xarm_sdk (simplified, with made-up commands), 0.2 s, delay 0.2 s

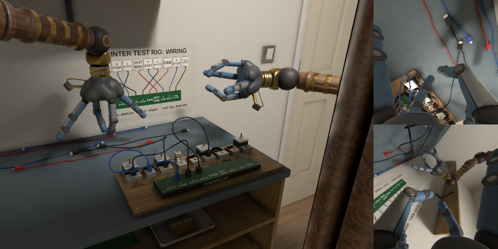R 583 -110 253, 33 94 0, 0 0 100, 24, tips 0 -22 179, 146 0 158, 0 21 178, -146 0 157. L 667 238 106, -1 0 -100, 97 25 -1, 17, tips 0 19 179, 145 0 158, 0 -18 178, -145 0 158. Base. Camera -177 386 451, 82 -44 -37, -47 -88 1
right.set_servo_cartesian([583.1, -110.0, 253.3, 90.3, -0.2, 160.7])
right.set_gripper_position(103)
right.move_thumb(0.0, -21.7, 178.7)
right.move_index(146.0, 0.0, 157.7)
right.move_middle(0.5, 21.5, 178.2)
right.move_ring(-146.0, 0.0, 157.5)
left.set_servo_cartesian([667.1, 238.3, 106.4, -179.3, -0.3, 104.3])
left.set_gripper_position(76)
left.move_thumb(0.0, 18.9, 178.9)
left.move_index(145.3, 0.0, 158.0)
left.move_middle(0.3, -18.1, 178.3)
left.move_ring(-145.3, 0.2, 157.9)
base.move(0.0, 0.0, 0.0)

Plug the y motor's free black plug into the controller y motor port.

right.set_servo_cartesian([583.4, -110.4, 253.1, 90.2, -0.2, 160.7])
right.move_thumb(0.0, -21.9, 178.0)
right.move_index(145.7, 0.0, 157.9)
right.move_middle(0.5, 22.0, 178.1)
right.move_ring(-145.9, 0.0, 157.6)
left.set_servo_cartesian([746.9, 236.8, 62.1, -180.1, -0.3, 71.6])
left.set_gripper_position(80)
left.move_thumb(0.0, 19.2, 179.0)
left.move_index(145.5, 0.0, 157.9)
left.move_middle(0.3, -19.0, 178.7)
left.move_ring(-145.8, 0.2, 157.4)
